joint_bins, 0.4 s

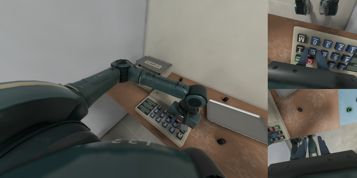R joints 94 71 -75 134 -76 102 76, 312 -260 214, 1 0 -100, -20 -98 0, 34. L joints 78 13 -90 101 79 -89 77, 376 -23 60, -1 -1 -100, 19 98 -1, 26. Torso joints 383. Base. Camera 98 45 495, 60 39 -70, 55 -84 0

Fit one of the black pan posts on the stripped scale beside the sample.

128 128 128 128 128 128 128 78 130 128 130 129 131 125 128 60 128 128 128 128
